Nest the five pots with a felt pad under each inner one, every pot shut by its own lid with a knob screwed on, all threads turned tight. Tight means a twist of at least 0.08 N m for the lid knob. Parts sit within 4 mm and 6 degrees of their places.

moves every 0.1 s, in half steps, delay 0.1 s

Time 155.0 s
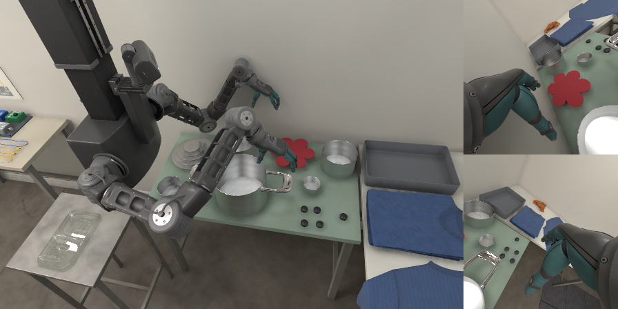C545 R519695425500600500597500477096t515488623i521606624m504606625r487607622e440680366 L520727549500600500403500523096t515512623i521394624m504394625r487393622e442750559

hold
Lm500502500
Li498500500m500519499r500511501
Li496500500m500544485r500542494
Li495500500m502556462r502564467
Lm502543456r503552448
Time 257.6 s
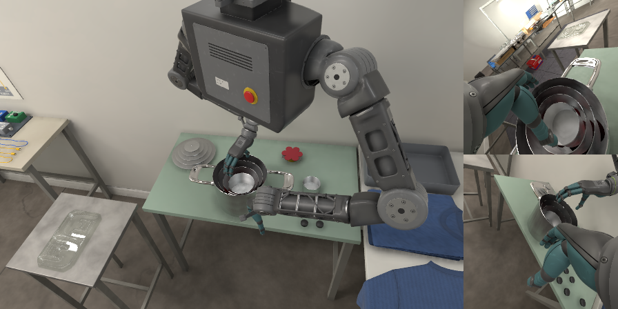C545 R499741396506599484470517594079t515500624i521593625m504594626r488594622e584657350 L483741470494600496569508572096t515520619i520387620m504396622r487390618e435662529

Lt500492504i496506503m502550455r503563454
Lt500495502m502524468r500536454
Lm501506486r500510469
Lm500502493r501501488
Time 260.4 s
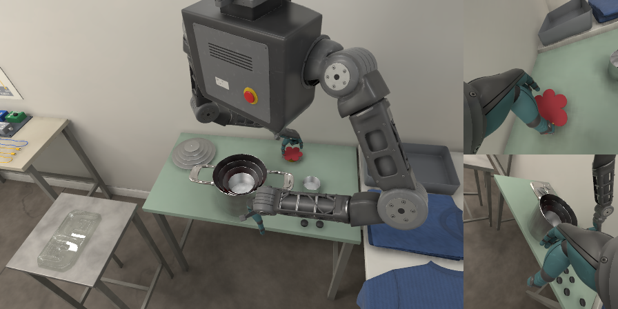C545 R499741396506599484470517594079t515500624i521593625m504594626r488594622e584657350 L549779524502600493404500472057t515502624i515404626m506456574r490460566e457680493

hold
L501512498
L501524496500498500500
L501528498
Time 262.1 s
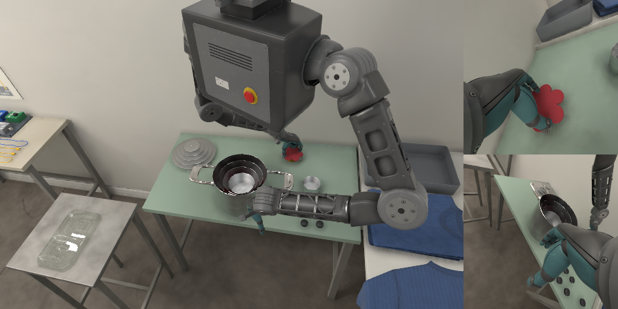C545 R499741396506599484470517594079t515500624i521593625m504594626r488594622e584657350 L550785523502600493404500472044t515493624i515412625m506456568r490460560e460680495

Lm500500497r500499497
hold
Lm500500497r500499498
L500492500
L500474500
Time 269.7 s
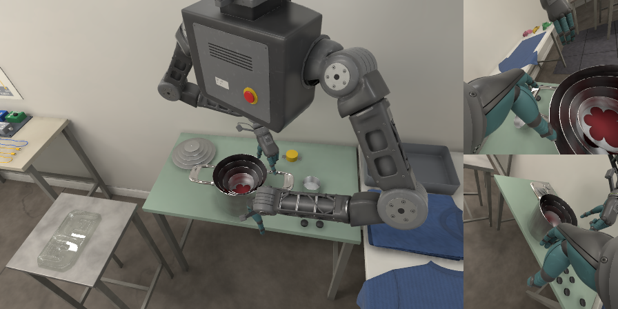C545 R499741396506599484470517594079t515500624i521593625m504594626r488594622e584657350 L521744469496600497436500577072t515512623i515394624m506456574r490460566e427666508

L638502502505398497500
L634504501504400499500
L633508503504400499500e578524328
L630516500504402499500e600516360
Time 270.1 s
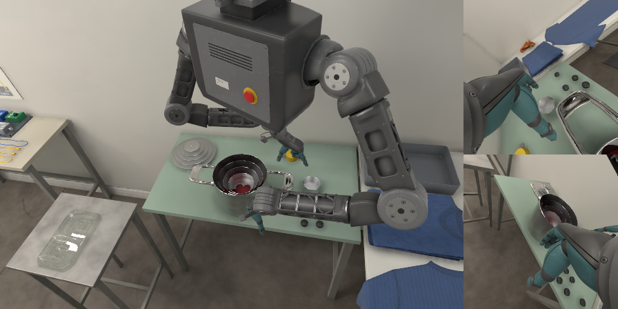C545 R499741396506599484470517594079t515500624i521593625m504594626r488594622e584657350 L547744469499600497402499519072t515512623i515394624m506456574r490460566e437674476

L609540499506418500500e601514415
L583570497504440499500e594514461
L547598496503466499500e575518507
L523610495503486499500e560518528
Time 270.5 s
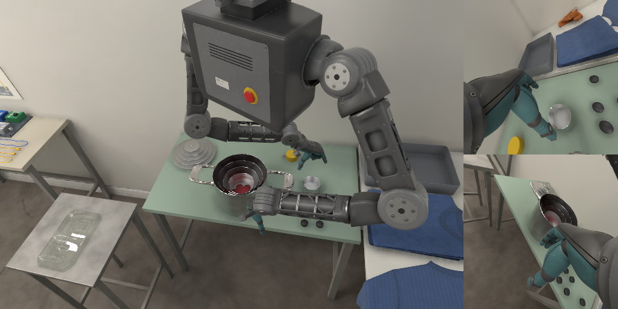C545 R499741396506599484470517594079t515500624i521593625m504594626r488594622e584657350 L565757469500600499403500474072t515512623i515394624m506456574r490460566e456677466

L507602498502496501500e548516534
L501580496e539512529
L501546498e523506520
hold
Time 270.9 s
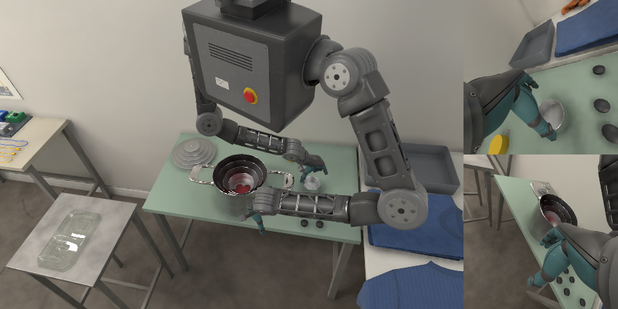C545 R499741396506599484470517594079t515500624i521593625m504594626r488594622e584657350 L566773469500600500404500473072t515512623i515394624m506456574r490460566e464679472

hold
hold
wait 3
L499504502t500496501i500501500
L496518505t500493502i500503501
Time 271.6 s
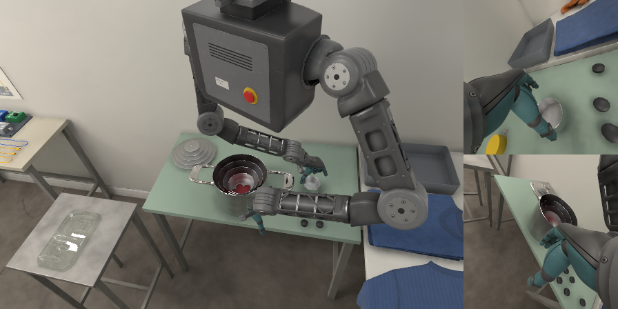C545 R499741396506599484470517594079t515500624i521593625m504594626r488594622e584657350 L566773469500600500404500473072t515512623i515394624m506456574r490460566e464679472

L493534508t500489503i500509503m500500498r500500498e512504514
L493538508t500499501i500502501m500501500r499500500e514506523
L494534506m500500501r500500501e515504519
L497526501m500500501r500500501e515502511
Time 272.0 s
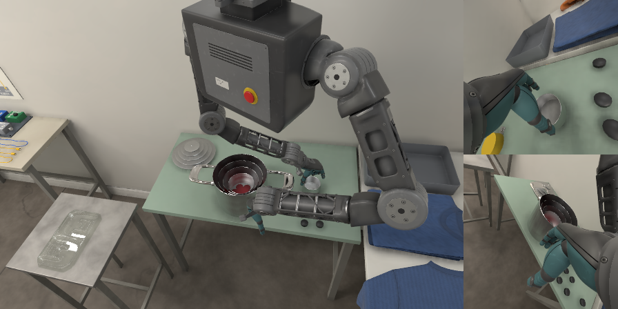C545 R499741396506599484470517594079t515500624i521593625m504594626r488594622e584657350 L564779471500600500404500472062t515505625i515400625m506457573r490460565e466680475

L498522499t500495500i500505500e514500509
L500514500t500488500i500512500
Lt500495500i500505500
L501504498t500497500i500504500
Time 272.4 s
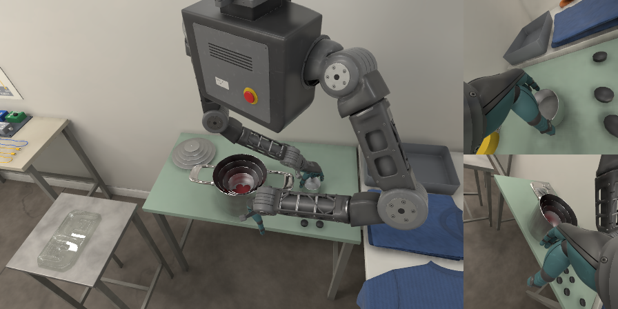C545 R499741396506599484470517594079t515500624i521593625m504594626r488594622e584657350 L564783471500600500404500473053t515500625i515407625m506456574r490460566e469680476

Lt500499500i500503500e503502509
L500502500t500491501i500511501m500500498r500500498
Lt501485501i501515501m500500497r500500497
Lt500484501i500515501m500500497
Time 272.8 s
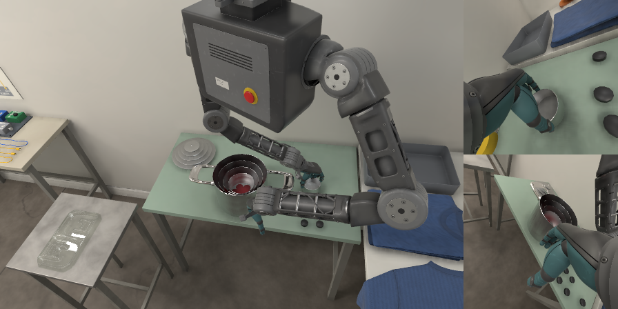C545 R499741396506599484470517594079t515500624i521593625m504594626r488594622e584657350 L564783471500600500404500472052t515499625i515409625m506456573r490460565e469680477

Li501514500m500500497r500500497
Lt500485500m500500497r500500497
Lm500500497
Lm500500497r500500497
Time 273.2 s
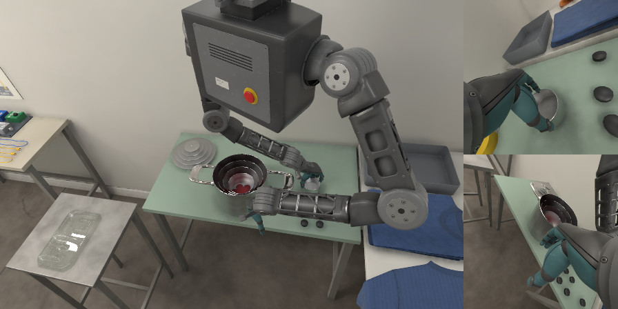C545 R499741396506599484470517594079t515500624i521593625m504594626r488594622e584657350 L564783471500600500404500472051t515498625i515409625m506456568r490460561e469680477

hold
Lm500500497r500499497
hold
Lm500500497r500499498
L500490500
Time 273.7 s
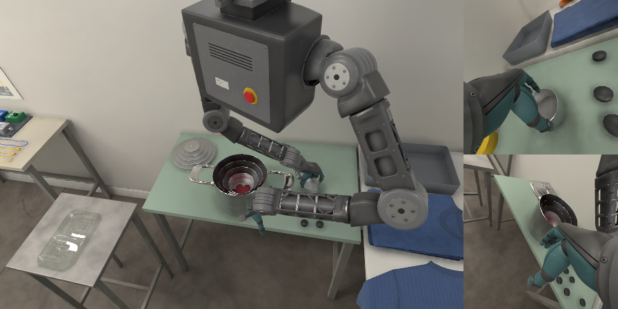C545 R499741396506599484470517594079t515500624i521593625m504594626r488594622e584657350 L564783471500600500404500472051t515498625i515409625m506456565r490459558e469680477

L500472500
L500446500m500499499r500499499
L499420502
L497402501
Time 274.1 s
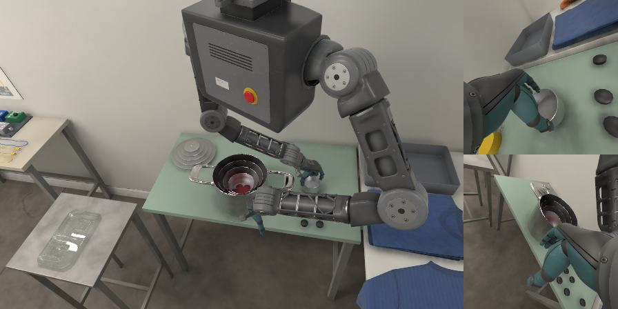C545 R499741396506599484470517594079t515500624i521593625m504594626r488594622e584657350 L564776471500600500404500472051t515498625i515409625m506456563r490458556e463680479

L496390501500498500500e449494515
L494386500498496499500
L493384502500494500500
L472394502500480500500
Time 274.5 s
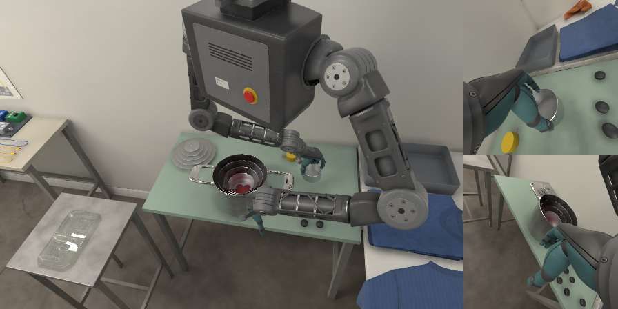C545 R499741396506599484470517594079t515500624i521593625m504594626r488594622e584657350 L563755471500600500404500471051t515498625i515409625m506455563r490458556e453679480

L441406502500456500500e434476451
L406430499499430502500e421466439
L384456501499412502500e423458438
L372478501499402502500t502486500r500499500e432454438
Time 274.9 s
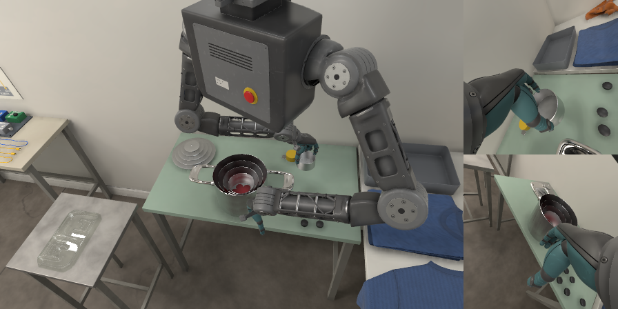C545 R499741396506599484470517594079t515500624i521593625m504594626r488594622e584657350 L550737471500600499420500441051t515498625i515409625m506455563r490458556e439673470

L365492501501398503500e441450435
L366498499501396503500e455458452
L367502497501396503500e464468476
L366502499501398503500e469476492
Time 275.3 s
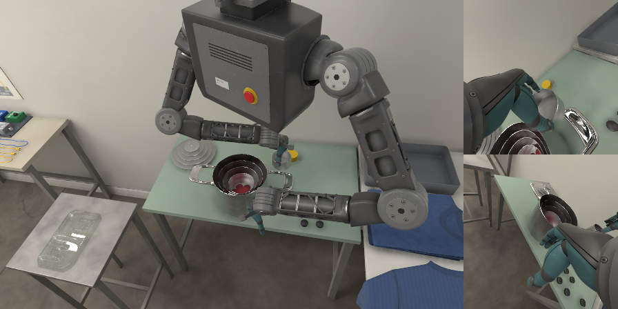C545 R499741396506599484470517594079t515500624i521593625m504594626r488594622e584657350 L523735470501600499476499403051t516498624i515409625m506455563r490457556e428664461

L365502501501398503500e467468479
L366508499501398504500e467460466
L368516498501400504500e469462473
L392540497501418503500e481474481
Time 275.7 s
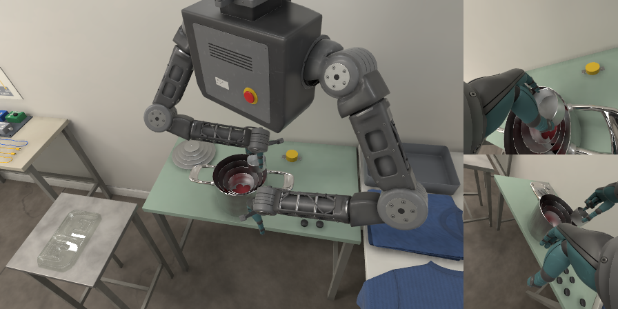C545 R499741396506599484470517594079t515500624i521593625m504594626r488594622e584657350 L497736469501600499544499410051t516498624i515409625m506455563r490457556e421657457

L427572498501446503500t499486501e502494486
L463590497499470502500e522512490
L488582498
L497556501
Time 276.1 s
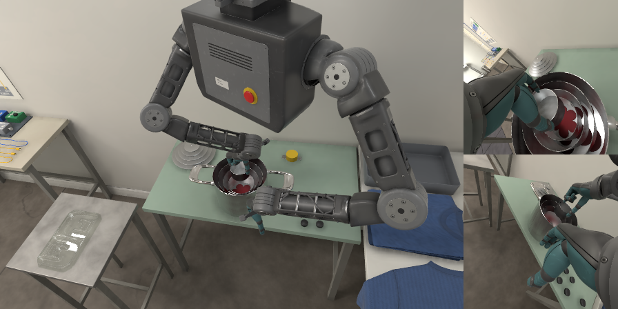C545 R499741396506599484470517594079t515500624i521593625m504594626r488594622e584657350 L484750469500600500572500430051t515499625i515409625m506455563r490457556e423658455

L500528500
hold
hold
hold
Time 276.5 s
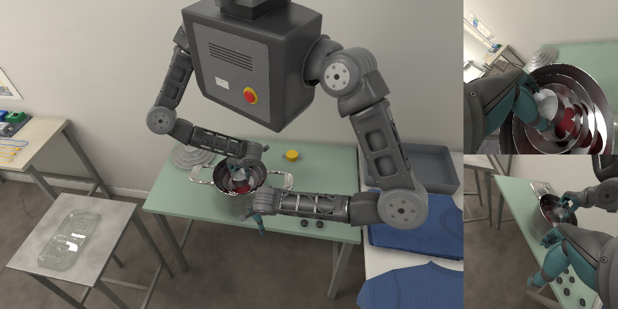C545 R499741396506599484470517594079t515500624i521593625m504594626r488594622e584657350 L484755469500600500572500431051t515499625i515409625m506455563r490457556e425659455

hold
L500514494
L501532490
L501550490
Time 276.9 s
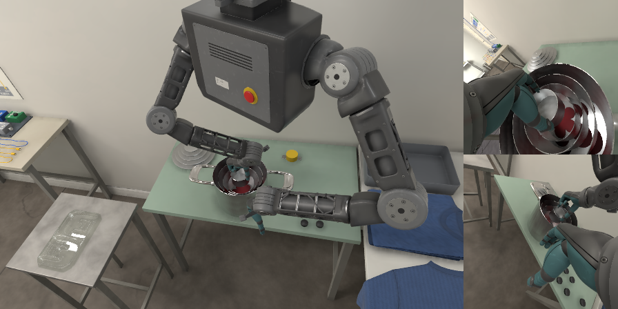C545 R499741396506599484470517594079t515500624i521593625m504594626r488594622e584657350 L484757468500600500572500431051t515499625i515409625m506455563r490457556e426660455

L501558496
L500558500
L500548500
L500528500
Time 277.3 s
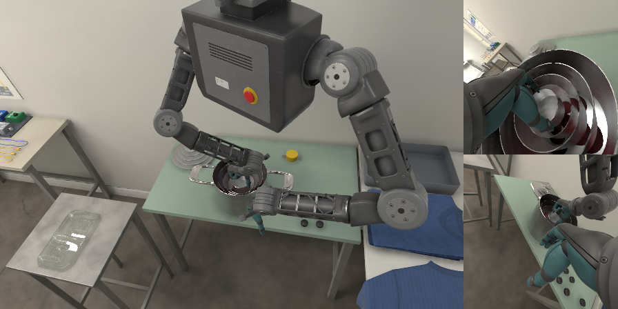C545 R499741396506599484470517594079t515500624i521593625m504594626r488594622e584657350 L484768468500600500572500431051t515499625i515409625m506455563r490457556e432664455

L500510500t501485500
hold
hold
hold
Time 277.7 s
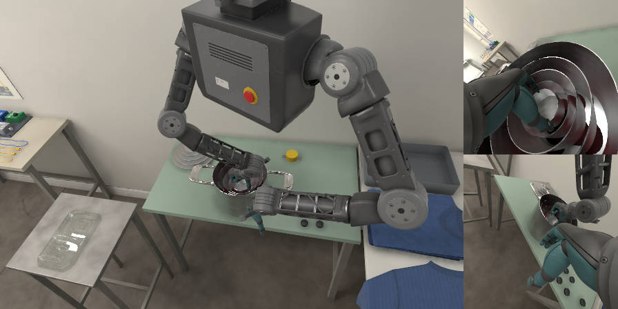C545 R499741396506599484470517594079t515500624i521593625m504594626r488594622e584657350 L484770467500600500572500431051t515498625i515409625m506455563r490457556e433665456

hold
L500510500
L499522502
L499526502
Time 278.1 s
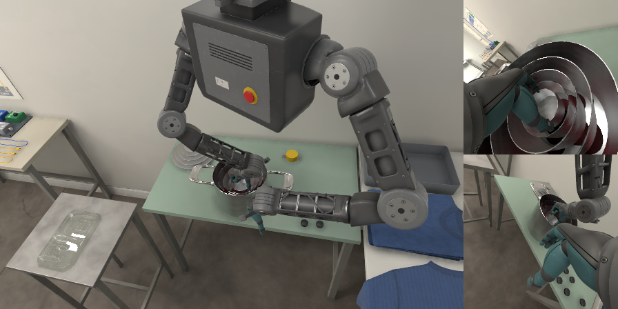C545 R499741396506599484470517594079t515500624i521593625m504594626r488594622e584657350 L484772467500600500572500431051t515498625i515409625m506455563r490457556e434665456

L500522500t501489501i500511501
L500512500t500496500i500504500
Lt500501500i500499500
Lt500503500i500497500
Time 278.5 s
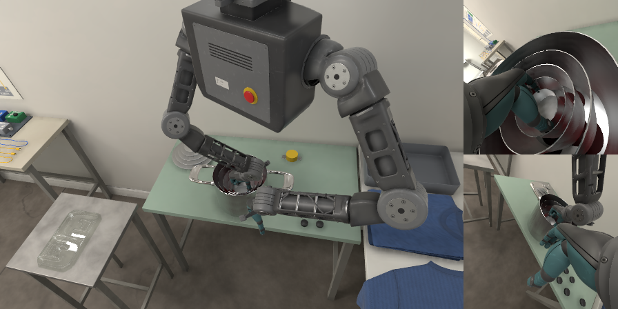C545 R499741396506599484470517594079t515500624i521593625m504594626r488594622e584657350 L484775468500600500572500431052t515499625i515408625m506455563r490457556e435666456

Lt500503500
Li500498500
hold
Lt500502500
Lt500503500
Li500498500
L500498500i501498500
L500488500i501498500e492500506
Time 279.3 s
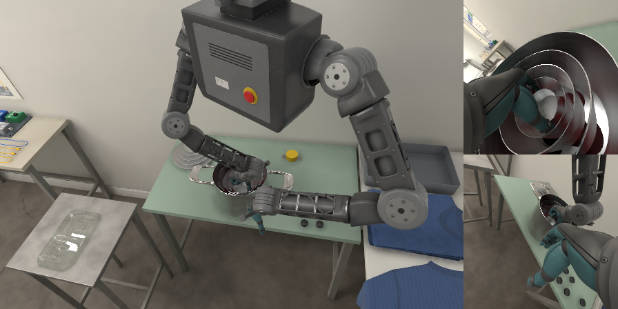C545 R499741396506599484470517594079t515500624i521593625m504594626r488594622e584657350 L484775468500600500572500431056t515502625i515406626m506455563r490457556e435666456

L500476500i500498499m500501511r500503510
L500466500t500499500i499503500
L500460500t500494501i499508501m500501506r500502506
L499452502t500492501i500509501m500500497r500500497
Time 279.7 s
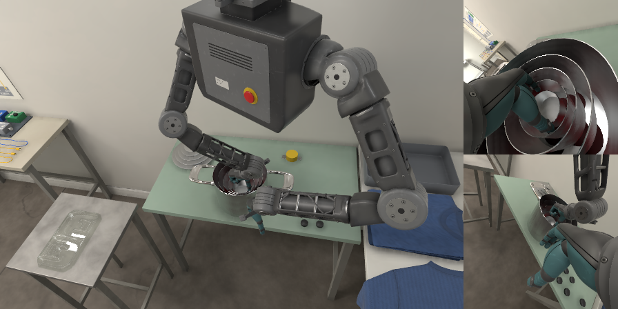C545 R499741396506599484470517594079t515500624i521593625m504594626r488594622e584657350 L484770468500600499572500431054t515501625i515407625m506457573r490460565e432664456

L497450501t500502499i500496499m500500501r500500501
L499466502i500492499m500500503
L500486500
hold
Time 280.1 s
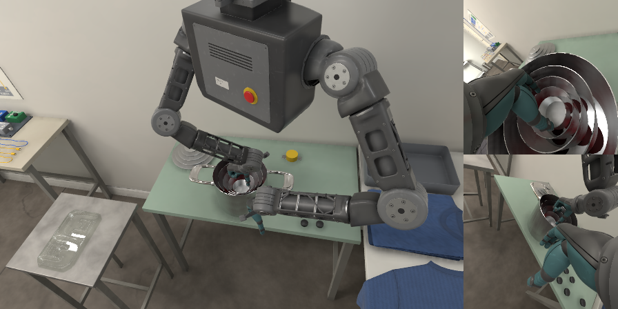C545 R499741396506599484470517594079t515500624i521593625m504594626r488594622e584657350 L484762468500600499572500431055t515501625i515406625m506457573r490460565e428662455

hold
hold
hold
L502476501
L500450500
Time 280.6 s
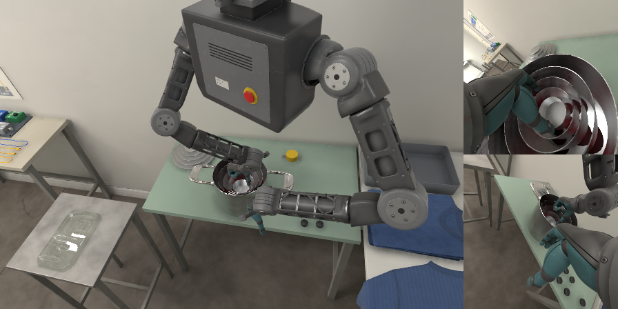C545 R499741396506599484470517594079t515500624i521593625m504594626r488594622e584657350 L484762468500600500572500431057t515502624i515404625m506457574r490460566e428661455

L498422499e468474496
L499412502e465472497
L501420503e472474497
L499438502e480480496
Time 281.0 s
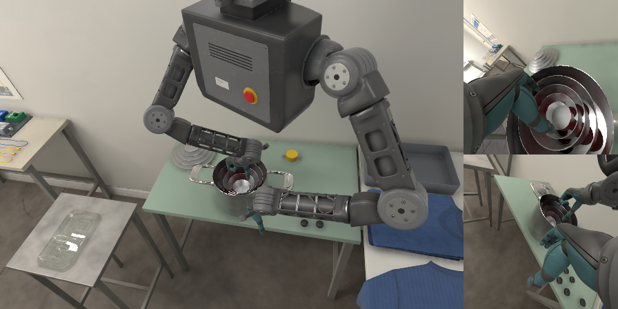C545 R499741396506599484470517594079t515500624i521593625m504594626r488594622e584657350 L484747468500600499572499431057t515502624i515404625m506457574r490460566e421656454

L500466500
hold
hold
L500500500
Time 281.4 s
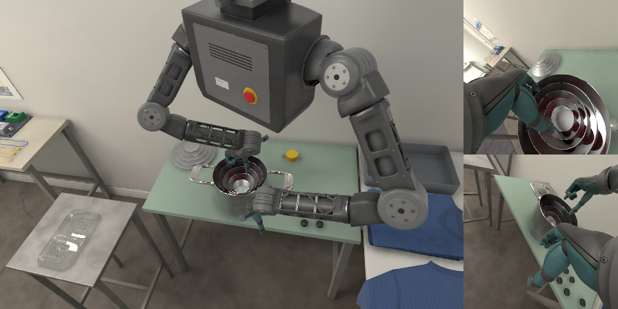C545 R499741396506599484470517594079t515500624i521593625m504594626r488594622e584657350 L484741468500600500572500430057t515502624i515404625m506457574r490460566e420654454

hold
Li500499500m500500501
Lt500502500i502497500m499499512
Lt500506500i505495500m499487534
Lt500508499i506492499m499456547
Lt500507499i506496500m501442538
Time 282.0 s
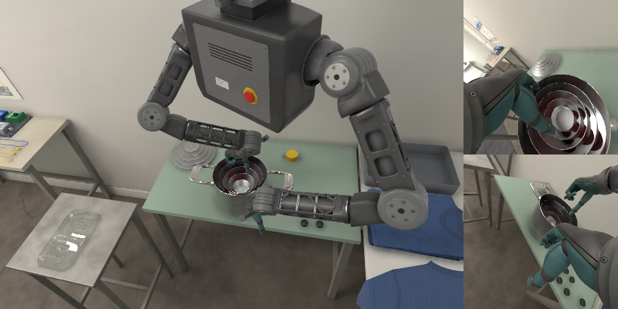C545 R499741396506599484470517594079t515500624i521593625m504594626r488594622e584657350 L484741468500600500572500430071t515508624i519398625m505445608r490460566e420654454

Lt500504499i504496499m501449517
Lm501478502
Lm501490500
Lm500496500
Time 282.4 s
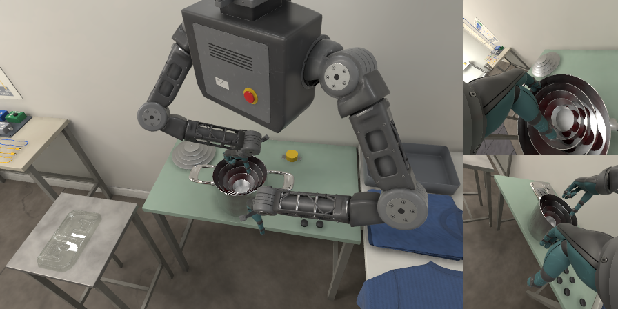C545 R499741396506599484470517594079t515500624i521593625m504594626r488594622e584657350 L484741468500600500572500430096t515512623i523397625m506397625r490460566e420654454

B501498502
B505491506
B511481511
B518469517
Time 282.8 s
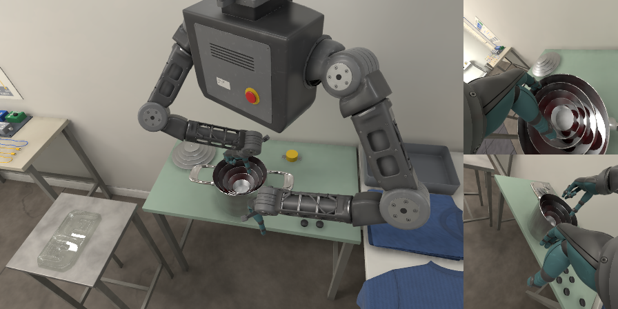C545 R502741395506599484468517593079t515500624i521593625m504594626r488594622e589657351 L486740467500600500573500432096t515512623i523398625m506393625r490460566e423654451

B523458523
B527450528
B529444532
B530439534
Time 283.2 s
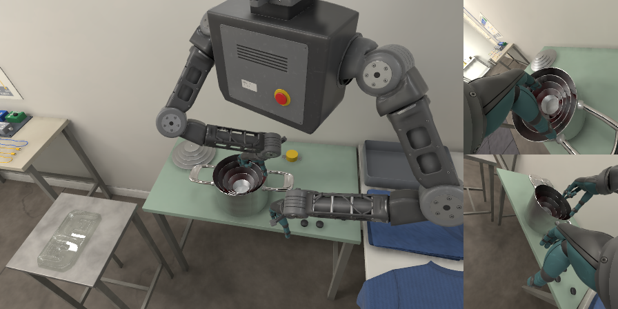C545 R527741390507599485462517591079t515500624i521593625m504594626r488594622e616657351 L505740460500600500578500437096t515512623i523398625m506393625r490460566e443654440

B530436535
B529435535
B525437534
B521441531
